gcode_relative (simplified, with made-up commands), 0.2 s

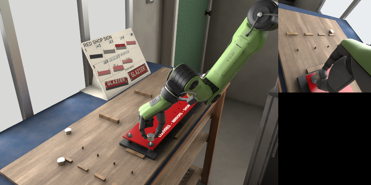R 488 -306 89, 0 0 -100, 80 -59 0, 10, tips 16 29 124, 15 64 126, 7 44 66, -10 43 58. Base. Camera 982 126 579, -63 -63 -45, -71 71 1

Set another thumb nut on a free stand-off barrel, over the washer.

G91 G1 X0.9 Y0.2 Z-4.6 A0.0 B0.0 C0.0 S0.0
